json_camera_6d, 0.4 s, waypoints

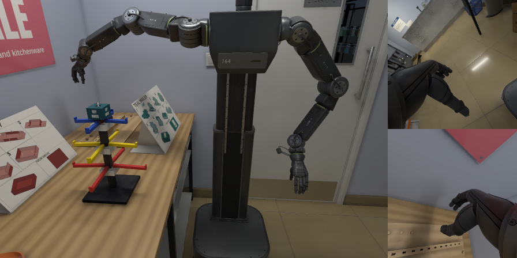R -623 -261 1268, 2 92 40, -84 -21 51, 47, tips 13 10 104, 20 69 105, 5 69 105, -8 34 55, -18 33 50. L 467 261 1082, 2 92 40, 9 -40 91, 81, tips 13 10 103, 18 -89 104, 3 -90 105, -11 -90 102, -24 -88 86. Base. Camera 1386, -2 -92 -39
{"right": {"position": [-0.623, -0.261, 1.268], "rotation": [-0.549, 0.341, -0.763, -0.836, -0.205, 0.509], "gripper": 0.047, "thumb": [0.013, 0.010, 0.104], "index": [0.020, 0.069, 0.105], "middle": [0.005, 0.069, 0.105], "ring": [-0.008, 0.034, 0.055], "little": [-0.018, 0.033, 0.050]}, "left": {"position": [0.467, 0.261, 1.082], "rotation": [-0.996, -0.021, 0.090, 0.091, -0.396, 0.914], "gripper": 0.081, "thumb": [0.013, 0.010, 0.103], "index": [0.018, -0.089, 0.104], "middle": [0.003, -0.090, 0.105], "ring": [-0.011, -0.090, 0.102], "little": [-0.024, -0.088, 0.086]}, "base": [0.000, 0.000, 0.000]}

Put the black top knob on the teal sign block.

{"right": {"position": [-0.623, -0.261, 1.269], "rotation": [-0.548, 0.340, -0.764, -0.836, -0.205, 0.509], "gripper": 0.047, "thumb": [0.013, 0.009, 0.104], "index": [0.020, 0.069, 0.105], "middle": [0.005, 0.069, 0.105], "ring": [-0.008, 0.034, 0.056], "little": [-0.018, 0.033, 0.050]}, "left": {"position": [0.467, 0.260, 1.082], "rotation": [-0.996, -0.021, 0.090, 0.090, -0.396, 0.914], "gripper": 0.081, "thumb": [0.013, 0.010, 0.103], "index": [0.018, -0.089, 0.104], "middle": [0.003, -0.089, 0.105], "ring": [-0.011, -0.090, 0.102], "little": [-0.024, -0.088, 0.086]}, "base": [-0.100, 0.001, 0.000]}
